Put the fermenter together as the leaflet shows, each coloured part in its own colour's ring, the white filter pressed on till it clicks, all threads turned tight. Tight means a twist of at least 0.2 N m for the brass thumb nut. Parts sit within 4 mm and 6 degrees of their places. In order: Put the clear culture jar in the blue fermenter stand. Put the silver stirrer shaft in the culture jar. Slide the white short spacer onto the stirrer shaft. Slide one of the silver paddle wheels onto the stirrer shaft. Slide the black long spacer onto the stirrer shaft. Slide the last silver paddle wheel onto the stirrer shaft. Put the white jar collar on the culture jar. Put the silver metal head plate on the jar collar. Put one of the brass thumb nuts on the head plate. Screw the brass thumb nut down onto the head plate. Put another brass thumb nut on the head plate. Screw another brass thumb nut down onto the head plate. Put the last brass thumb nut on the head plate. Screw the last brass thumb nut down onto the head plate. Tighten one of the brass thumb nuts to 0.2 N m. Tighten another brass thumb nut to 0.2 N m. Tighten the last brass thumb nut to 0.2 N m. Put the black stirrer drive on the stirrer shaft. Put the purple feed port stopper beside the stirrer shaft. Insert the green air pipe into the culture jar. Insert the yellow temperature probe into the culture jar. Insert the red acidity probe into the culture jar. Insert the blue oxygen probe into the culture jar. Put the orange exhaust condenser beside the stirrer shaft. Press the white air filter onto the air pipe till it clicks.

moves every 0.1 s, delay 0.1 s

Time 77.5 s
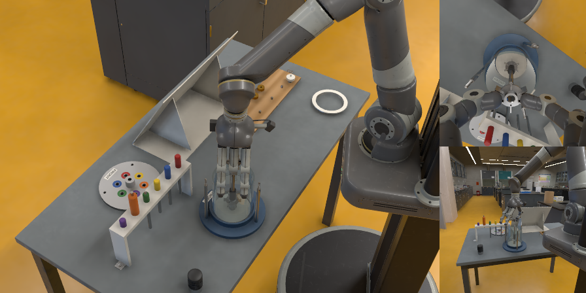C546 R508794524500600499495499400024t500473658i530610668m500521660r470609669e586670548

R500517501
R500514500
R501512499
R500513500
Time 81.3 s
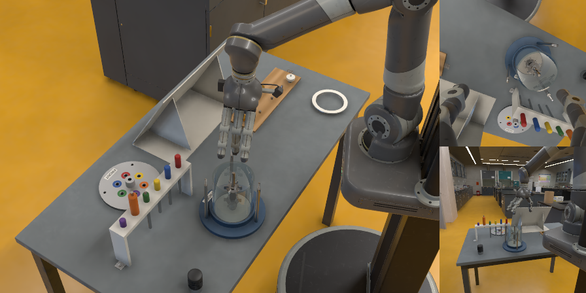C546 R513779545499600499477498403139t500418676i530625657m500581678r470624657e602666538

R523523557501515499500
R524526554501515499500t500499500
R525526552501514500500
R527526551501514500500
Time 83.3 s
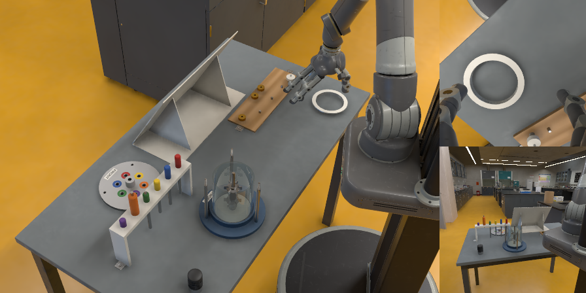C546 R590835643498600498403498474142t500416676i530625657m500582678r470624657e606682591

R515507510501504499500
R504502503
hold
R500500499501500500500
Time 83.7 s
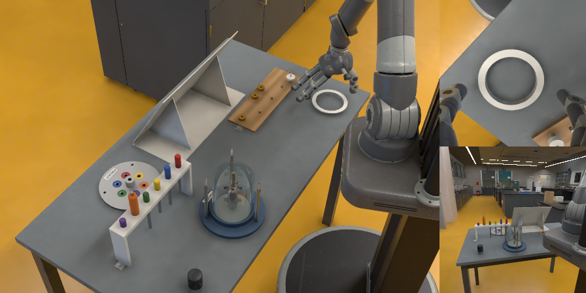C546 R595838647499600499402499479142t500416676i530625657m500582678r470624657e609685596

R500500500
hold
R500501500
R501507500
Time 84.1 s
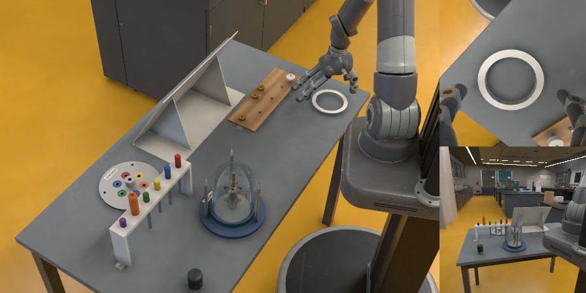C546 R595838647499600500402499479142t500416676i530625657m500582678r470624657e608685595

R502514499
R501519499
R500519500
R500512500
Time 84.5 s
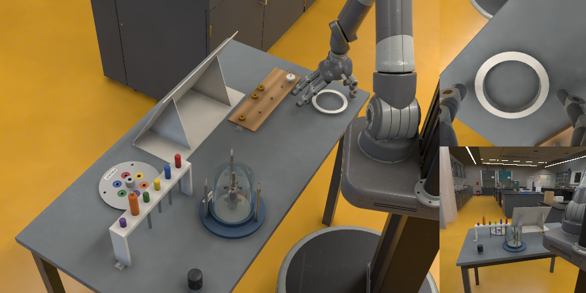C546 R596844646499600499402499479142t500416676i530625657m500582678r470624657e608688599

hold
hold
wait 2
Rt500506500m500496500
hold
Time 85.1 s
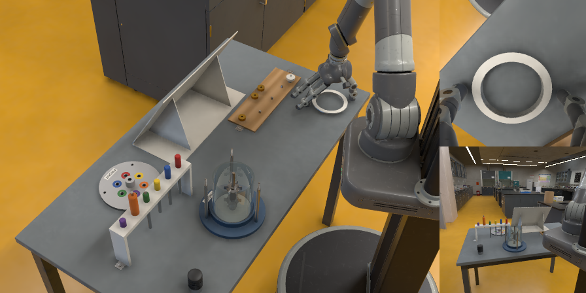C546 R596846647499600500402499479137t500419676i530625657m500579678r470624657e608690601

Rm500496500
Rt500502500m500496500
Rt500502500m500496500
Rt500502500m500496500
Rt500503500m500496500
Rt500503500m500496500
Rt500503500m500496500
Rt500503500m500496500
Rt500501500m500497500
Rt500504501i500496504m500493501r500496504
Rt500507502i500493506m500488502r500493506
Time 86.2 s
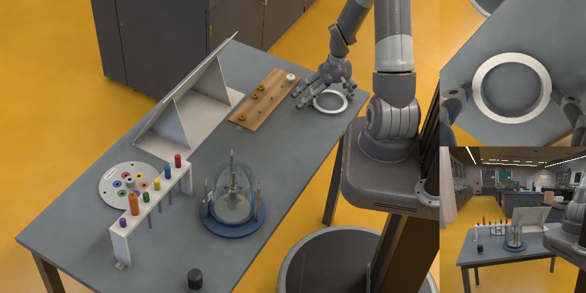C546 R596846647499600500402499479121t500425676i530625657m500570678r470624657e608690601

Ri500493506r500493506
R500494500t500510501i500492506m500487501r500492506
R500485499i500492506r500492506
R494476495500499500500t500509501i500492506r500492506
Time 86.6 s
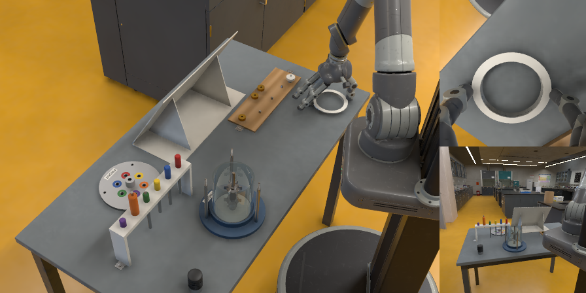C546 R596845647499600500402499479119t500426676i530617663m500569679r470617664e608689601

R483470489500497500500i500492505m500486501r500492505
R469470481500494500500i500492505r500492505
R457473472499492500500i500493504r500493504
R451477466499491500500i500493504r500493504
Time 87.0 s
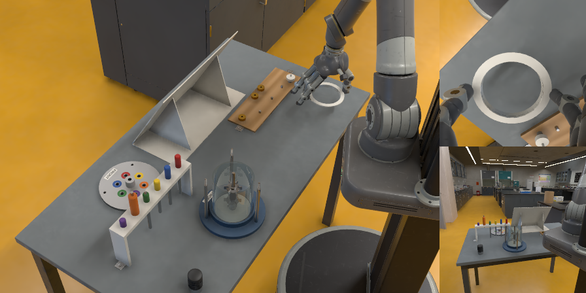C546 R588833642499600500403499474119t500426676i530607671m500569679r470606671e606682590

R451478463500490500500
R452478461500490500500
R454478460499490500500i500497501r500497501
R456479460499490500500
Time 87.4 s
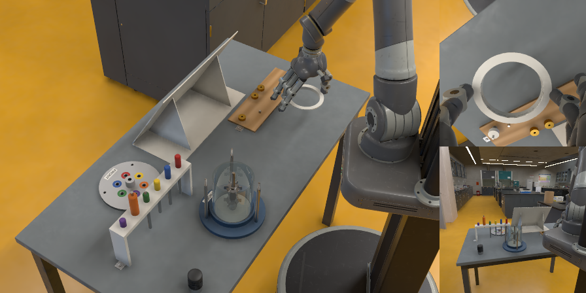C546 R567823625499600500408499460119t500426676i530600674m500569679r470600674e599675576

R457479458499490500500i500497501r500498501
R459479456499490500500i500496501r500497501
R461478455499490501500
R463478455499491501500
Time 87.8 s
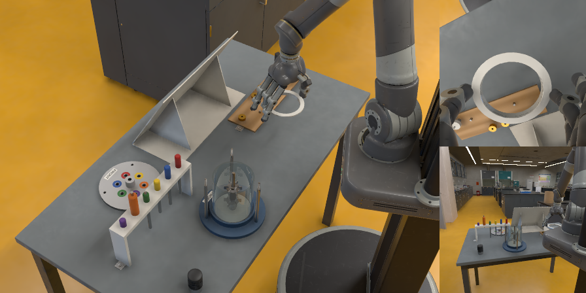C546 R548814607500600500415500447119t500426676i530596676m500569679r470597675e596670563

R465478453499491500500
R466479451499490500500
R468479450499490501500
R470478450499490501500
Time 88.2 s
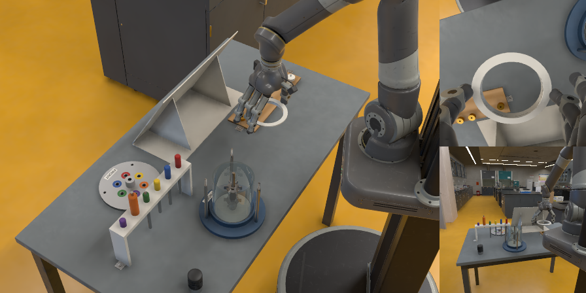C546 R532804585500600500424500435119t500426676i530594676m500569679r470595676e597668552

R471478448499490500500
R472478446499490500500
R475479445499490500500
R477479443499490500500
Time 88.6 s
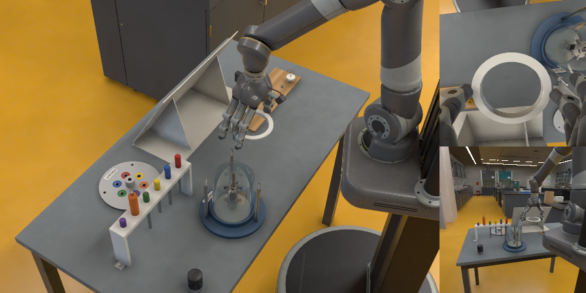C546 R520794562500600500435500424119t500426676i530594676m500569679r470595676e598667544

R479480442498490500500
R481489443499491500500
R483502445499491500500e481504508
R488514457499493500500e476505513
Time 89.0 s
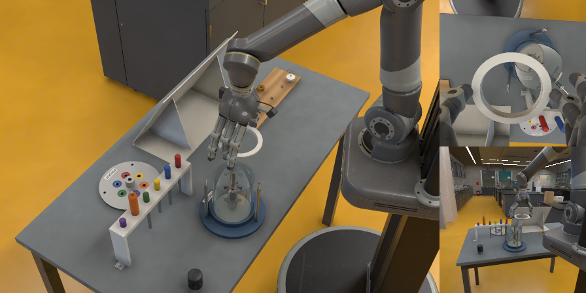C546 R511787537500600500447500415119t500426676i530594676m500569679r470595676e596667542

R493524478499497501500
R498523492
R500511499499499501500
R500502501
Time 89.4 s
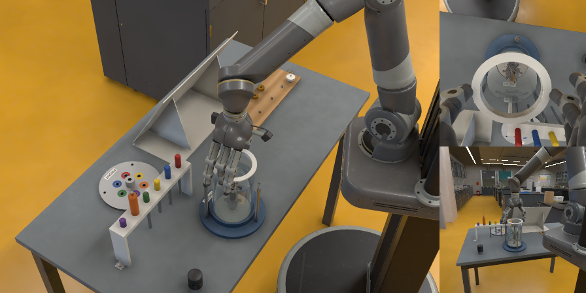C546 R507795524500600500453500412119t500426676i530594676m500569679r470595676e586670547

hold
hold
hold
R500508500499500500500
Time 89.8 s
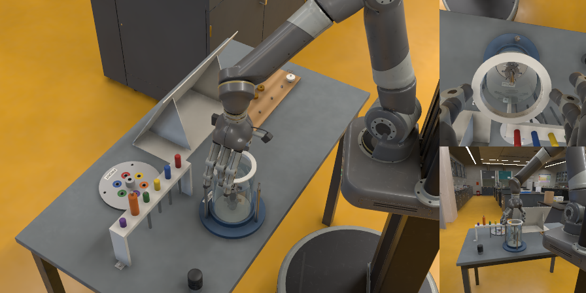C546 R507795524499600499453499412119t500426676i530594676m500569679r470595676e586670547

R500515500
R500516501
R501514500
R500512500500500500500
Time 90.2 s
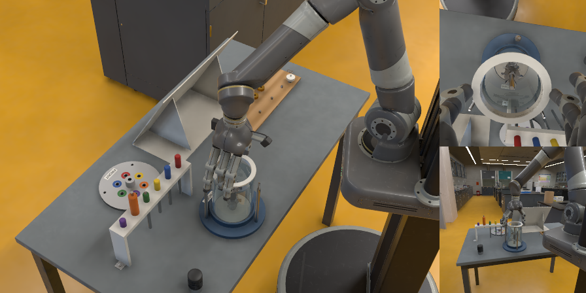C546 R507801524500600498453498412119t500426676i530594676m500569679r470595676e582671549

R500512500
R500511500
R500509500
R500505500
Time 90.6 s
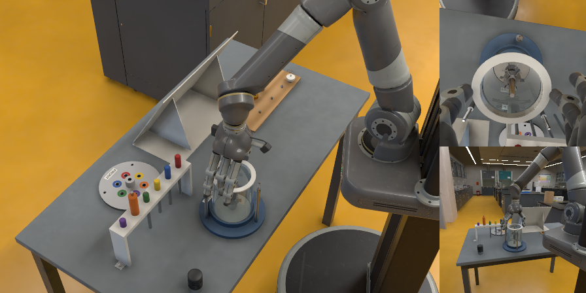C546 R507806524500600498453499412119t500426676i530594676m500569679r470595676e578673550

hold
hold
Rt500506501i500502500m500489501r500501499
Rt500501502i500510496m500497502r500509495
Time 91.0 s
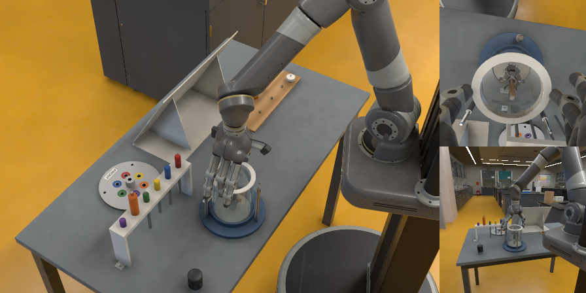C546 R507807524500600498453498412119t500426676i530594676m500569679r470595676e577673551

Rt500491502i500516491m500507502r500520489
Rt500484500i500521486m500513501r500518489
Rt500487500i500519487m500518499r500519486
Rm500514498
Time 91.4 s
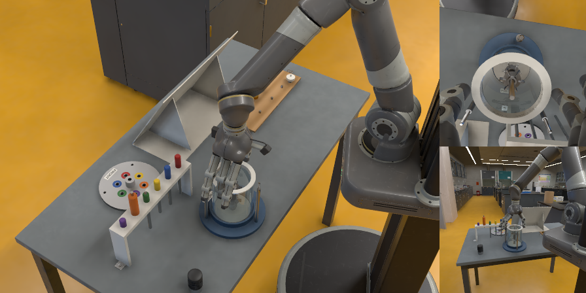C546 R507807524500600498453498412135t500417678i530610668m500576680r470611667e577673551

Rt500495499i500508494r500507495
Rm500503499
Rt500498499r500502499
R499493500t500508500m500492500
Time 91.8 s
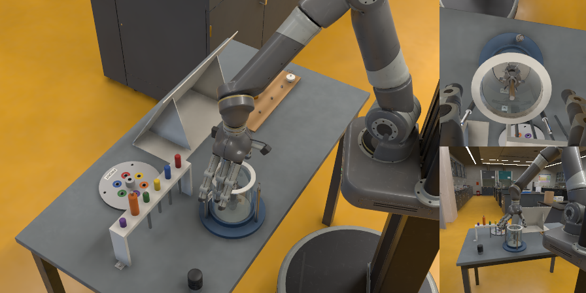C546 R507807524500600498453498412152t500408676i530625657m500590678r470623658e577673551

R498480501t500512500m500488500r500501499
R490469504t500510499m500489500
R475466509t500508499m500490500
R460473513t500507499m500489499
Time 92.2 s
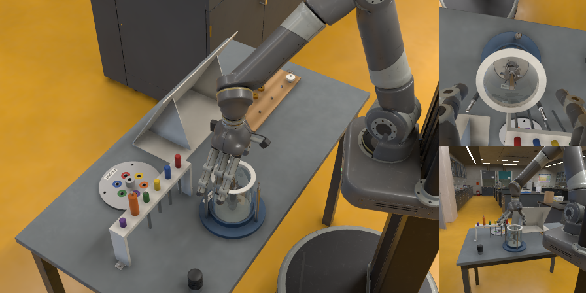C546 R505799525499600498453498411136t500418677i530625657m500578679r470624657e582671549

R448485516t500507500m500489500
R442496518499500500500t500507500m500489500
R440504519t500507500m500488500
R441508519t500508500m500489500
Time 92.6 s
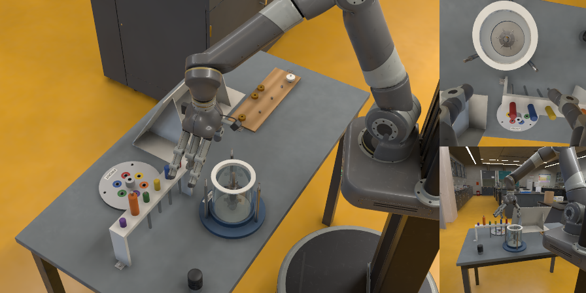C546 R484791531500600498454498411115t500426676i530625657m500565678r470624657e570677555

R441510519t500508500m500489500
R442512518500501502500t500509499m500488500e458537511
R443515518t500509500m500488500
R444520518t500509500m500488500
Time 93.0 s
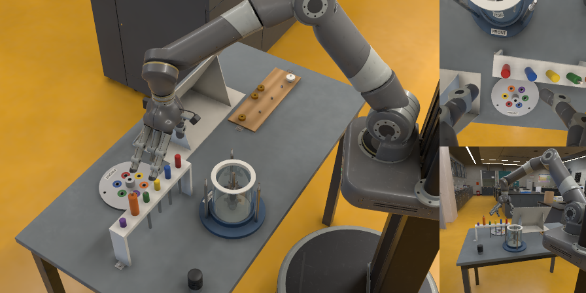C546 R458795539500600497453497412092t500435676i530625657m500551678r470624657e549692561

R446526517t500510500m500488500
R452535515500499502500t500510500m500489500
R460545513t500509500m500495500
R473551509500500502500t500511500m500496500
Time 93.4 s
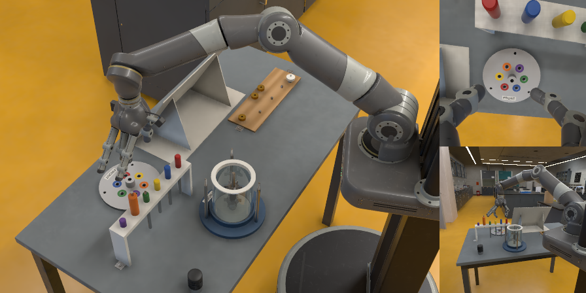C546 R435806546500600496453497412067t500446676i530625657m500537678r470624657e531714560

R486553504t500512500
R495547501t500512500
R499538500t500501499m500497499
R500525500t500503499i500498502m500493498r500497503
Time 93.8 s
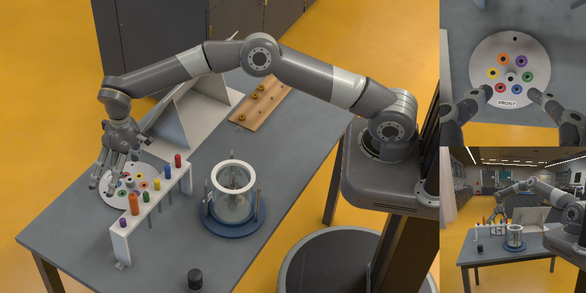C546 R428828549499600496453496412051t500458676i530625657m500533678r470624657e523731559

R500511500i500499500m500499500r500501500
R500502500t500505500i500499501m500497500r500499501
Rt500507499i500497503m500494499r500496503
Rt500500501i500503497m500503500r500501499
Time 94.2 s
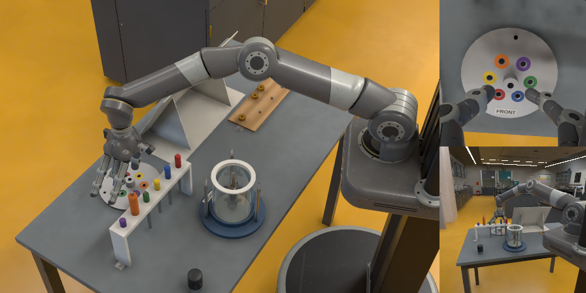C546 R428835549498600496453496412045t500461676i530621660m500529678r470624658e522734559

R501504500t500502501m500506501r500505496
R502511500r500505496
R501516500t500502500r500503497
R500518500m500501500
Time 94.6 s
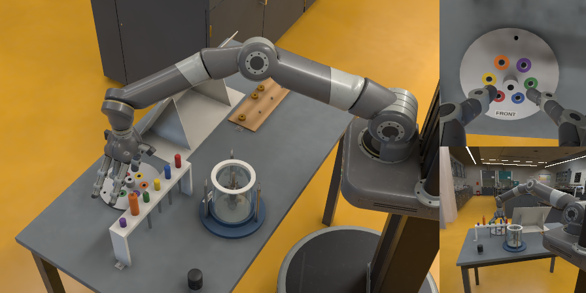C546 R428837549498600496453496412045t500464676i530624658m500532678r470624658e522734560

R500514500r500502498
hold
hold
R500500500
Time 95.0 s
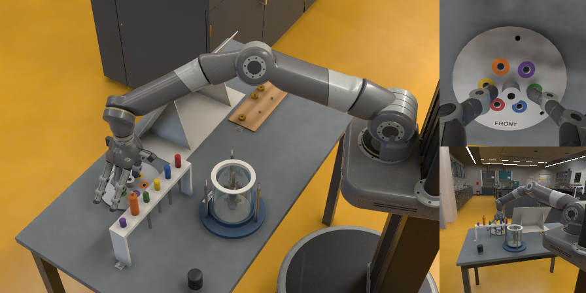C546 R428843549498600496453496412045t500465676i530624657m500533678r470622659e521737560

hold
Rt500505500m500495500r500502498
hold
Rt500506500m500495500
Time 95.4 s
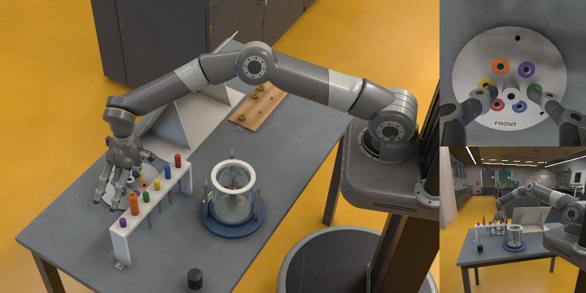C546 R428843549498600496453496412043t500466676i530624657m500532678r470623659e521737560

Rt500505500m500495500
Rt500505500m500495500
Rt500502500m500495500
Rt500500499m500495500
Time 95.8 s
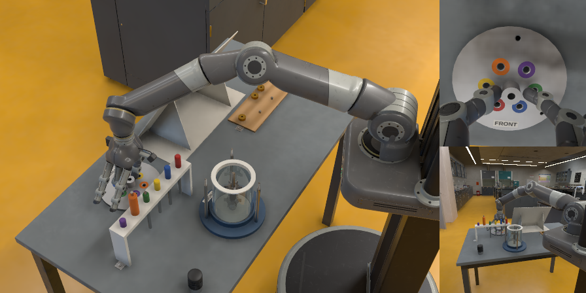C546 R428843549498600496453496412031t500471676i530624657m500525678r470622659e521737560

Rm500495500
Rm500499500
Rt500511497i500497502m500486495r500501499
Rt500522493i500493506m500472487r500497502
Rt500529488i500492506m500462479r500494505
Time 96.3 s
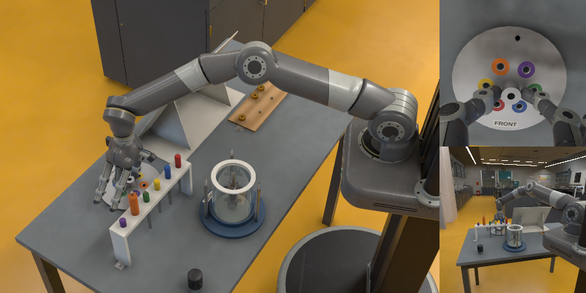C546 R428843549498600496453496412026t500472675i530623658m500521678r470622660e521737560

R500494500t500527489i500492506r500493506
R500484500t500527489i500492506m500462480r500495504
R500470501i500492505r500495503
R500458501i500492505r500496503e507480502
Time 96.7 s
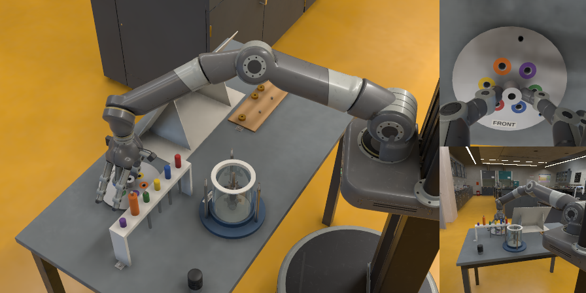C546 R428841549498600496454496412022t500474675i530614665m500520677r470613667e521736560

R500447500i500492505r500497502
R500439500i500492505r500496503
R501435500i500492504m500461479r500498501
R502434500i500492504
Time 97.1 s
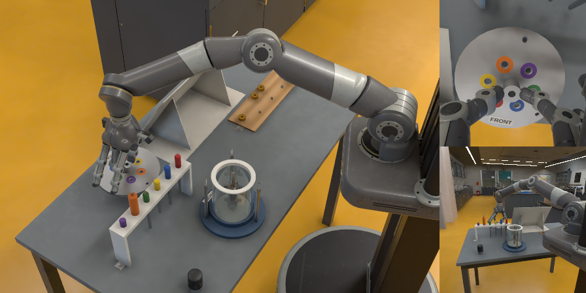C546 R428820549498600496454496412022t500475675i530604672m500520677r470608670e525726559

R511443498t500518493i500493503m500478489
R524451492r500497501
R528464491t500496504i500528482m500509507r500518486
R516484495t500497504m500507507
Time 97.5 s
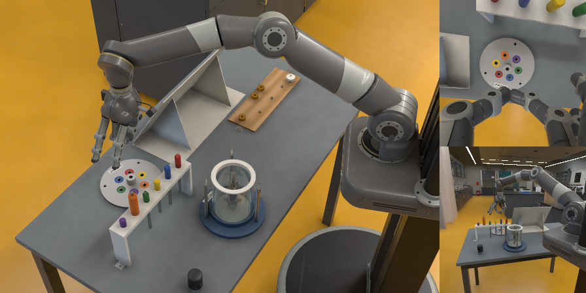C546 R433794547497600496454495412000t500486672i530595676m500503672r470606671e533711558

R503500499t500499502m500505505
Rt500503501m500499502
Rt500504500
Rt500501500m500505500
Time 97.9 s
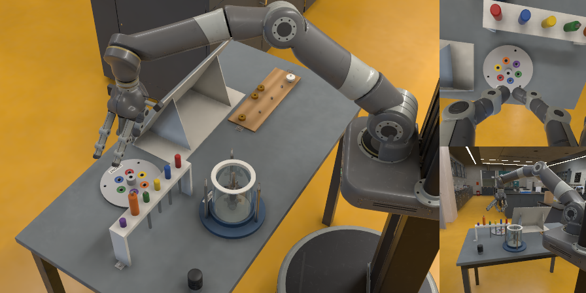C546 R437790546498600496453496412001t500484676i530624658m500509678r470624657e536706558

R498509501t500491500m500514500
R496521503t500482500m500522500
R495533504t500481500m500520500
R493541505
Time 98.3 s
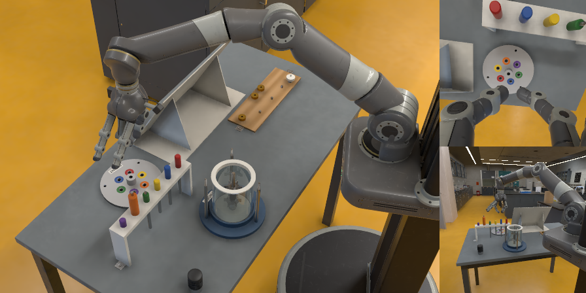C546 R436794547498600496453496412018t500478676i530624657m500520678r470625657e534708558

R492549505
R490553506
R491551506
R492546506
